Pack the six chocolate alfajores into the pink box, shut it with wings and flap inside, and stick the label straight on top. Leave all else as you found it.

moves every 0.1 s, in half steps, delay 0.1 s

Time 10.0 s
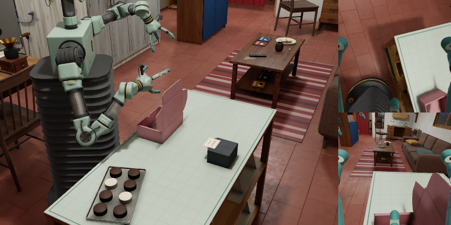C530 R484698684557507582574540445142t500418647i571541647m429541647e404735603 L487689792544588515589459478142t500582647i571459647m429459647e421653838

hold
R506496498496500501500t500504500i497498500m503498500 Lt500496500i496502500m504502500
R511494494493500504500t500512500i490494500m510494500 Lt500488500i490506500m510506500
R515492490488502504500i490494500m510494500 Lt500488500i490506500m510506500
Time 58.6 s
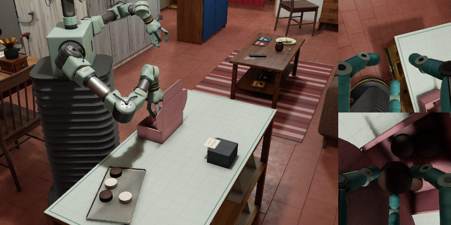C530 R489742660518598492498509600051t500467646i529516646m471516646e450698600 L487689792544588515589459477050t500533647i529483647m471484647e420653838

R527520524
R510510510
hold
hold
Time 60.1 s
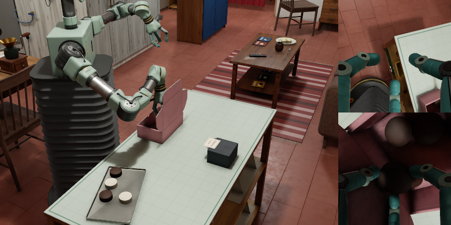C530 R494745665516598492497509600051t500466646i529516646m471516646e453702608 L487689792544588515589459477050t500533647i529483647m471484647e420653838

R497542500500502500500
R497570500e468560518
R497584497e461570522
R496578498
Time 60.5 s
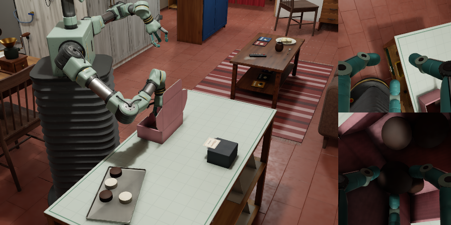C530 R494752665516598491498509600051t500466646i529516646m471516646e451706609 L487689792544588515589459477050t500533647i529483647m471484647e420653838

R497564497
R499548498
R497536500
R496522498
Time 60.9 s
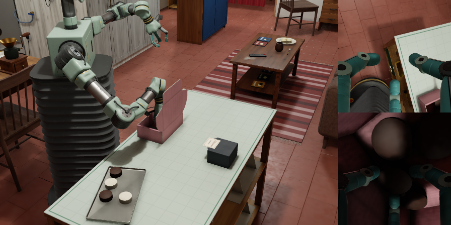C530 R494763665516598491498509600051t500466646i529516646m471516646e446714612 L487689792544588515589459478050t500533647i529483647m471484647e420653838

hold
R497502497
R499500498
Ri491495497m508494497
hold
Rt500505499i493496498m506496498
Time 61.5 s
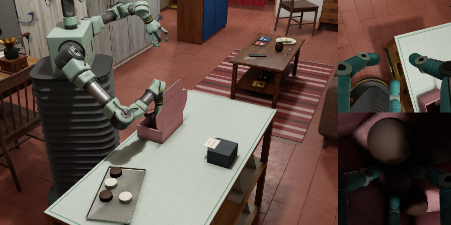C530 R494765665516598491498509600053t500465646i530516646m470517646e445716612 L487689792544588515589459477050t500533647i529483647m471484647e420653838

Rt500502500i498499500m502499500
Rt500499500i501500500m500501500
Rt500498500i502501500m498501500
Rt500497500i502501500m498501500
hold
Rt500499500i501501500m499501500
hold
R496494498i501501500
R497474497
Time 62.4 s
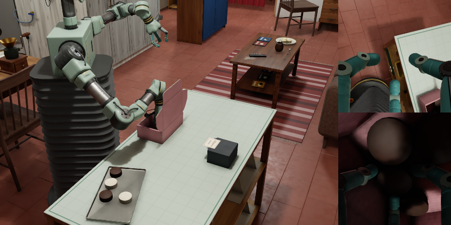C530 R494765665516598491498509600058t500463646i532517646m468518646e445716613 L487689792544588515589459477050t500533647i529483647m471484647e420653838

R499446498
R499414498500500497500m499500500
R495390497502500493500t500499500m499501500
R481374495504502489500i501501500e534426462
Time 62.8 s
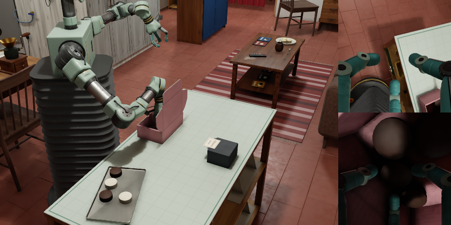C530 R494759665516598491498509600058t500463646i533518646m468518646e447712611 L487689792544588515589459477050t500533647i529483647m471484647e420653838

R467362488509506485500i501501501m499501501e528416452
R453358484510510484500e524404444
R445358477511512486500e520392440
R443358471511514488500t500499500e518382439
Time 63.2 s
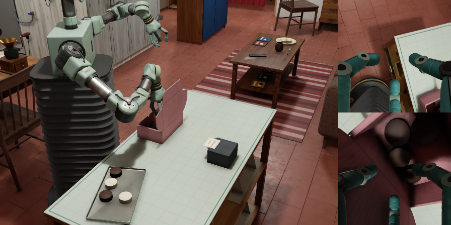C530 R491739664523597494501505600061t500462646i534519647m467519647e452699604 L487689792544588515589459477050t500533647i529483647m471484647e420653838

R445360465511516491500e510376440
R453360455509518492500e502374442
R463362445508518494500
R476370429508520494500
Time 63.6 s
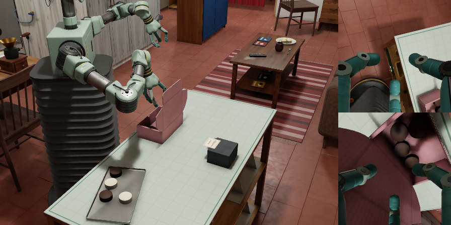C530 R483717659529596498509499600062t500461646i534519647m466519647e454680594 L487689792544588515589459477050t500533647i529483647m471484647e420653838

R485382412505522493500
R494416391503524495500
R499454375501528494500e416478419
R498502368499528496500
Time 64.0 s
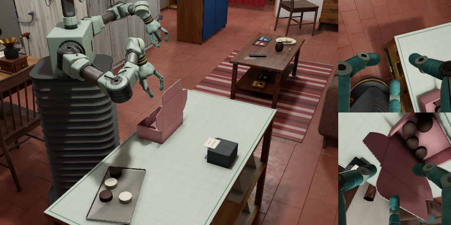C530 R480699647533594497520496598062t500461646i534519647m466519647e447664583 L487689792544588515589459477050t500533647i529483647m471484647e420653838

R492540367499528498500
R486570372497528500500
R478586381498528501500
R466594388500528500500
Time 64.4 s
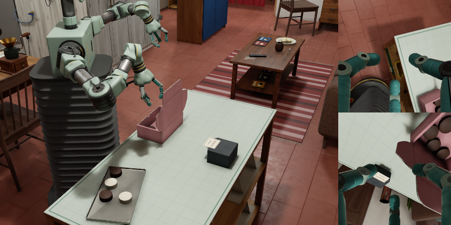C530 R480702627533594492535495594062t500461646i534519647m466519647e431668571 L487689792544588515589459477050t500533647i529483647m471484647e420653838

R457596396501528502500
R443596402504526502500
R433594405507526505500
R421590410511524507500
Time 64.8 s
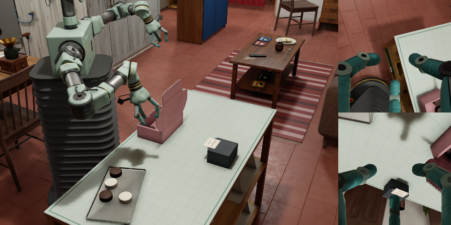C530 R473720608530595488550495586062t500461646i534519647m466519647e407670560 L487689792544588515589459477050t500533647i529483647m471484647e420653838

R414584413513524507500
R408580415518522509500
R402578417520522509500
R400576419524520511500
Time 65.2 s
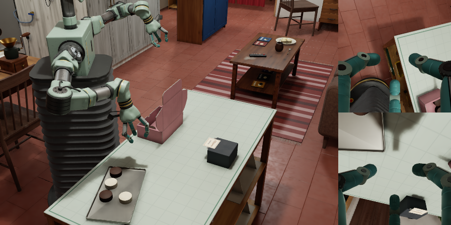C530 R461732596525596491560492579062t500461646i534519647m466519647e394661557 L487689792544588515589459477050t500533647i529483647m471484647e420653838

R400578422527518511500
R408578428529518513500
R420578436529516513500
R444564453524512511500
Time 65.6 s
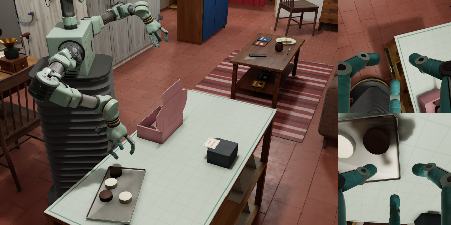C530 R444747583517598504569485570062t500461646i534519647m466519647e383646557 L487689792544588515589459477050t500533647i529483647m471484647e420653838

R466548471518508509500
R483528485
R492512496
hold
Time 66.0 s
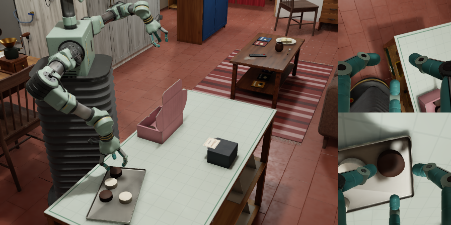C530 R439754578513598513573482566062t500461646i534519647m466519647e383647557 L487689792544588515589459477050t500533647i529483647m471484647e421653838

hold
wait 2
R498498501
R498498504
hold
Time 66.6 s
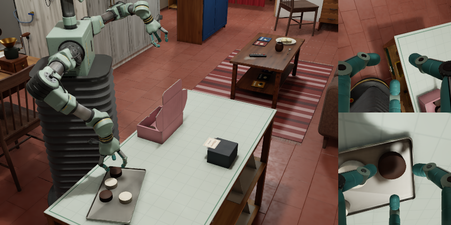C530 R439755578512598513573482565062t500461646i534519647m466519647e383647557 L487689792544588515589459477050t500533647i529483647m471484647e421653838

hold
hold
hold
R497520503t500497501i502502500m497502500
R497540503
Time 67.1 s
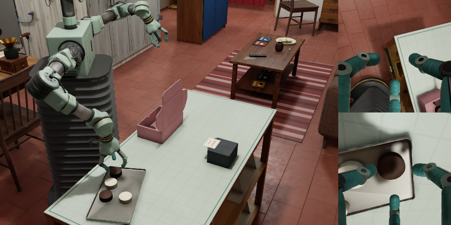C530 R438755579512598513573482566062t500461646i534519647m466519647e383647557 L487689792544588515589459477050t500533647i529483647m471484647e420653838

R497552503t500498500i502502500
R498552501
R498536501
R498520501
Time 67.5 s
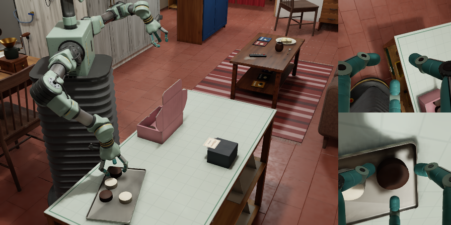C530 R438763579512598513573482565067t500458646i536521647m464521647e386652556 L487689792544588515589459477050t500533647i529483647m471484647e420653838

hold
hold
hold
Rt500504500i496498500m504498500
Rt500512500i490494500m511494500
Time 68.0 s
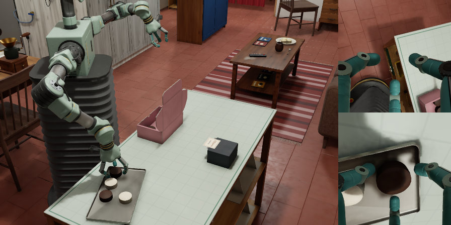C530 R438765579512598513573482565067t500458646i536521647m464521647e387654556 L487689792544588515589459477050t500533647i529483647m471484647e420653838

Rt500512500i490494500
Rt500502499i497498499m503498499
Rt500503499i494496498m505497498
Rt500506497i490494496m510494496
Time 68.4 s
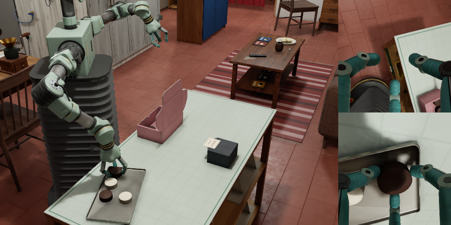C530 R438765579512598513573482565054t500466647i530518647m470518647e387654556 L487689792544588515589459477050t500533647i529483647m471484647e420653838

R498492501t500508498i489494497m511494497
R498472501t500508498
R501444502
R515414516493500495500i490495497
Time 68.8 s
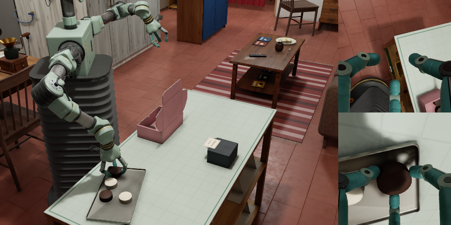C530 R438764579512598513573482565051t500466646i529517646m471517646e386653556 L487689792544588515589459477050t500533647i529483647m471484647e420653838

R535396533485500491500
R558392556481500490500
R575394570478500489500
R586400580481498490500
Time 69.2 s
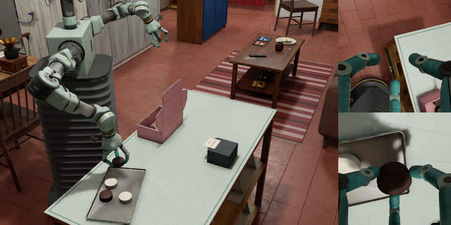C530 R443750583515599508573484566051t500467646i529517646m471517646e384647557 L487689792544588515589459477050t500533647i529483647m471484647e420653838

R588404586482498491500
R586404590485496491500
R582402591485496491500
R576398593488496492500e613604524
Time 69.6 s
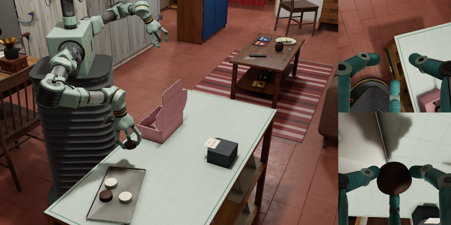C530 R457735596520598499572487569051t500467646i529517646m471517646e391657556 L487689792544588515589459477050t500533647i529483647m471484647e421653838

R567394595489494493500e630586536
R560390598492492494500e643558549
R554390601493492495500e649524556
R545392605495490494500
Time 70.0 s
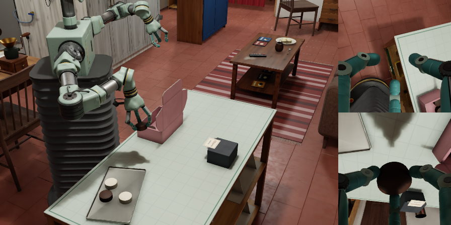C530 R468720610523597494569488571051t500467646i529517646m471517646e409671561 L487689792544588515589459477050t500533647i529483647m471484647e421653838

R538396611498490494500
R530404620499490493500
R525418629504490492500
R520442639505488491500
